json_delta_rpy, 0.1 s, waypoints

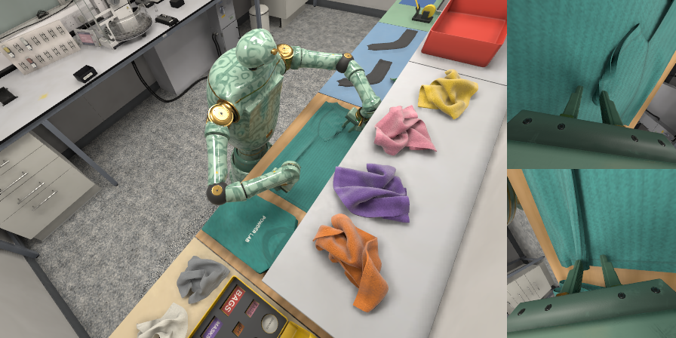R 359 -253 31, -42 1 -91, 91 0 -42, 32. L 486 244 30, -42 2 -91, -91 0 42, 32. Base. Camera 733 -710 1054, -41 39 -82, 80 59 -12

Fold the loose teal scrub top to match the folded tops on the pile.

{"right": {"position": {"x": 24.7, "y": 0.1, "z": 12.8}, "rotation": {"roll": 0.0, "pitch": -10.8, "yaw": 1.6}}, "left": {"position": {"x": 13.1, "y": 2.3, "z": 13.6}, "rotation": {"roll": -0.1, "pitch": -10.7, "yaw": 1.6}}}
